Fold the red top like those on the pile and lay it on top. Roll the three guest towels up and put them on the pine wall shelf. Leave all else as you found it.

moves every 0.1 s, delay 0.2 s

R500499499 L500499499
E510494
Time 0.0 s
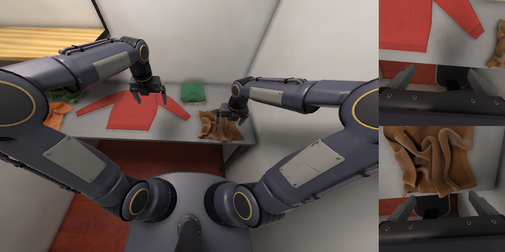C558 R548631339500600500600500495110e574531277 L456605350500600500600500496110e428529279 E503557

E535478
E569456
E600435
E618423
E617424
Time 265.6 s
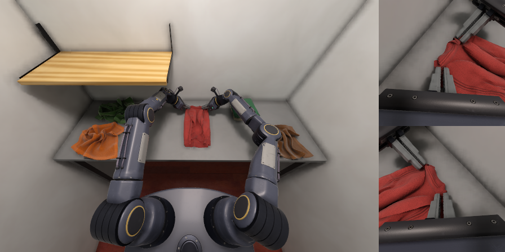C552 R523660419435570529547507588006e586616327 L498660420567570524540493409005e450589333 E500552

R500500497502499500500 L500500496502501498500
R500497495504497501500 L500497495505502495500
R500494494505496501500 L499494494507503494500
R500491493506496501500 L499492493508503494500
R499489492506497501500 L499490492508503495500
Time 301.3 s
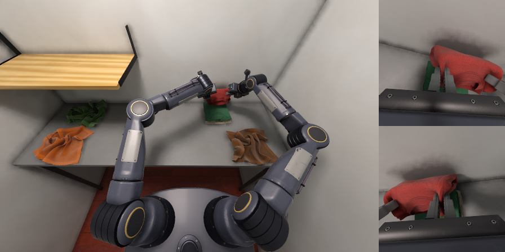C552 R562629416471577557595531506008e607596311 L528629414521577560595469506006e453584332 E500552

R500511495496499499500 L499510495496501499500
R500509493495499499500 L499508494495501500500e500511502
R500507492495498499500 L500508491494502500500e501509502
R500506490494498499500 L500507489494502500500e499507501
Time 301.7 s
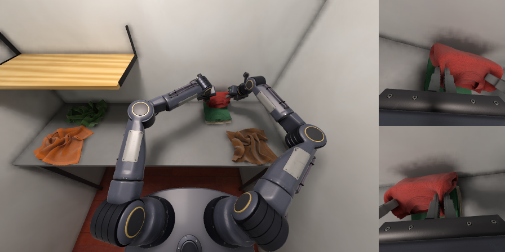C552 R562634414470581550595531506008e607597311 L529634412523581554595469506006e453587332 E500552

R500505488494498499500 L499506488494502499500e498503501
R500505486494498500500 L499505486494502499500e497502501
R500505485494498500500 L499505486494502500500e498504501
R501505486493498499500 L500505486494502500500
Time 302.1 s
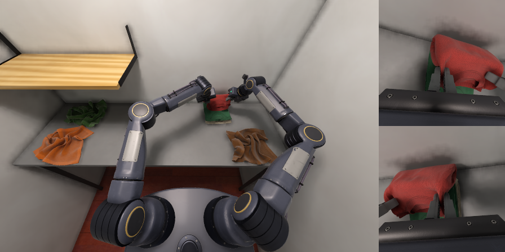C552 R562636410469585543595531506008e607597311 L529636408525585547595469506006e451589333 E500552

R501505487493498499500 L500506487493502500500
R500506488494498499500 L499506488494502499500
R500506488494498499500 L500506488494501499500
R500506488494498499500e499506501 L499506488494501500500
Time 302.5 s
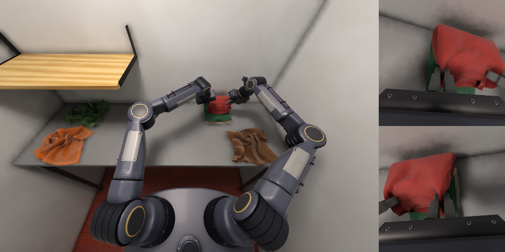C552 R563639405469588535595531506008e607597311 L529639403527588538595469506006e451590333 E500552

R500505488494498500500e499505501 L500506488494502500500
R500506489494498500500e498504502 L499506489494502499500
R500506490494498499500 L499506489494502499500
R499506492494498499500 L499506492494502500500
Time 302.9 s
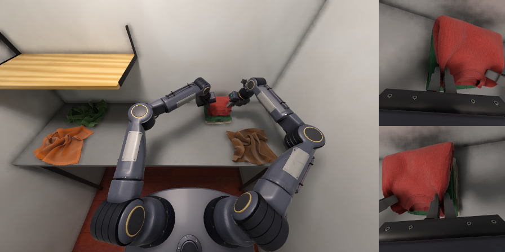C552 R563642400468591525595531506008e607598312 L529642398528591529595469506006e450592334 E500552

R500506493495498499500 L500506494495502500500
R500507496496499500500 L499506496496501500500
R500507498 L499507497
R499507499499500499500 L498507499499500500500
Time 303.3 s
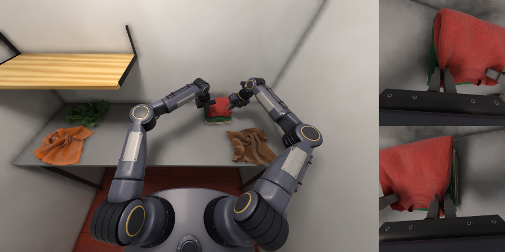C552 R563645399468593519595531506008e605599313 L530645396529593523595469506006e451594334 E500552

R500506499499500499500 L498507499499500500500
R499507500 L498507500
R499508500499499500500 L499509500499500500500
R499509501498499500500 L499510501498501500500
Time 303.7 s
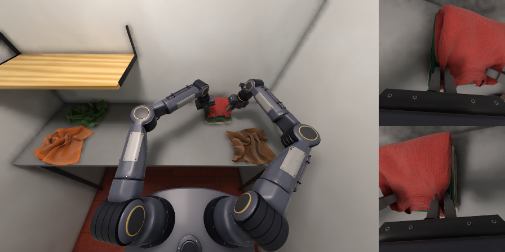C552 R563648399468593517595531506008e605600314 L530647397529593521595469506006e451595335 E500552

R500510502 L498512502
R499510501499500499500 L498512501
hold
hold
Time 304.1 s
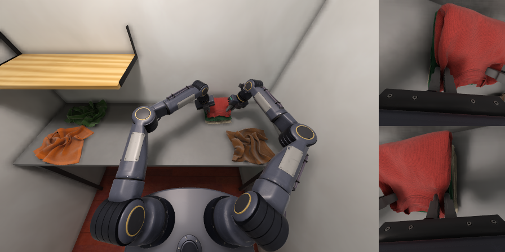C552 R563649400468593516595532506009e604601316 L530649398531593520594468506006e452597335 E500552

R500507500
hold
L498508499
hold
hold
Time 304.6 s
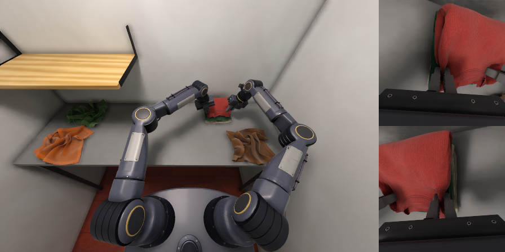C552 R564649400468593516595532506009e604601316 L530649398531593520594467506006e452597335 E500552

hold
hold
hold
hold
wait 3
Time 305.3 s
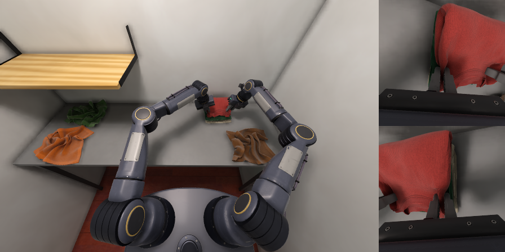C552 R563649400468593516595532506009e604601316 L530649398531593520594467506006e452597335 E500552

hold
hold
hold
R500507499499500499495
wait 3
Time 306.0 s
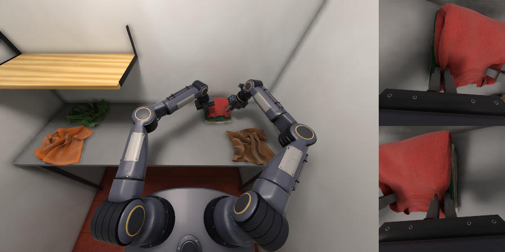C552 R563649400468593516595532506009e604601316 L530649398531593520594467506006e452597335 E500552

hold
hold
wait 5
R501504498 L499505498
R501501497 L499501497
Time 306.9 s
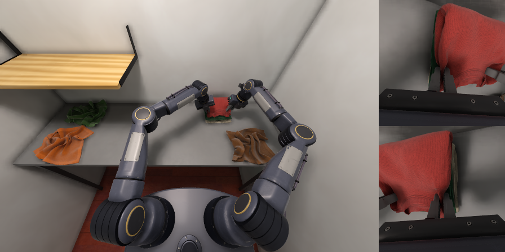C552 R563648400467593516595532506006e604601316 L530648398531593520594467506006e452597335 E500552

R501500497 L498501497
R501500497500500499516 L498501497499500501516
R501500498
R502500498500500499528 L497502498500500501528
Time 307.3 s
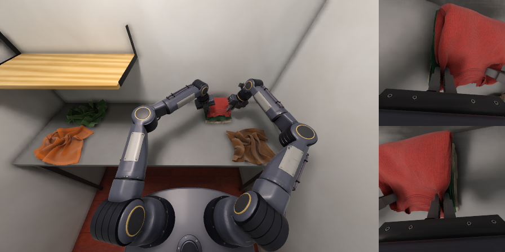C552 R563648399468593516595532506006e604600315 L530647397530593520595468506006e452596335 E500552

hold
R502501499 L496502498
R501500499 L498500498
R501500499 L497499499
